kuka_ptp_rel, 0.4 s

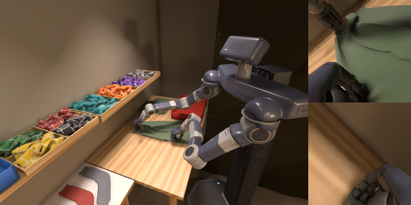R joints 57 50 -74 74 25 -61 39, 592 -370 19, 0 0 -100, 92 -38 0, 19, tips 15 27 124, 21 61 126, 4 62 126, -12 57 122, -27 61 109. L joints -23 50 -84 85 13 -82 77, 299 -214 19, 0 0 -100, -87 49 0, 11, tips 14 -31 125, 21 -57 126, 4 -57 125, -13 -57 122, -27 -60 109. Torso joints 561. Base. Camera 525 676 801, -7 -89 -46, -99 11 -6

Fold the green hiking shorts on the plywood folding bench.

R: PTP_REL {A1 0.85, A2 -0.59, A3 -0.31, A4 1.31, A5 -0.47, A6 -0.56, A7 0.12}
R: GRIP(0.0)
R: SET_thumb({thumb_x 0.1, thumb_y 5.4, thumb_z 0.4})
R: SET_index({index_x -0.7, index_y -5.8, index_z 1.1})
R: SET_middle({middle_x 0.0, middle_y -6.4, middle_z 0.4})
R: SET_ring({ring_x -0.1, ring_y -5.0, ring_z 0.3})
R: SET_little({little_x 0.0, little_y -6.3, little_z 0.1})
L: PTP_REL {A1 -0.22, A2 0.36, A3 0.49, A4 -1.08, A5 0.42, A6 0.75, A7 -0.59}
L: GRIP(0.0)
L: SET_thumb({thumb_x -0.1, thumb_y -0.5, thumb_z 0.8})
L: SET_index({index_x 0.2, index_y -0.4, index_z 0.5})
L: SET_middle({middle_x -0.1, middle_y 6.5, middle_z 1.1})
L: SET_ring({ring_x -0.1, ring_y 7.4, ring_z 0.2})
L: SET_little({little_x 0.2, little_y 6.3, little_z 0.1})
